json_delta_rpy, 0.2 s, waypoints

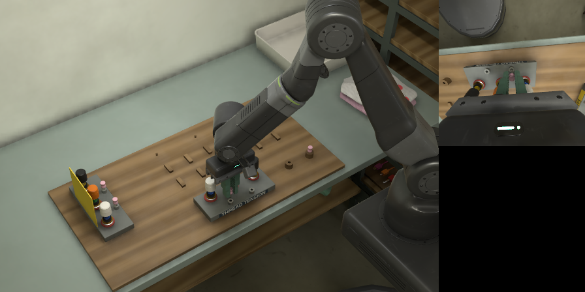R 370 312 863, -1 0 -100, -1 100 0, 12. Base. Camera -524 936 2091, 59 -39 -70, -55 -83 0

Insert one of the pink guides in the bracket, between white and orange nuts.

{"arm": {"position": {"x": 0.0, "y": 0.0, "z": -3.6}, "rotation": {"roll": 0.0, "pitch": 0.0, "yaw": -0.2}, "grip": 0.08}, "base": {"forward": 0.0, "left": -0.2, "turn_left": 0.0}}
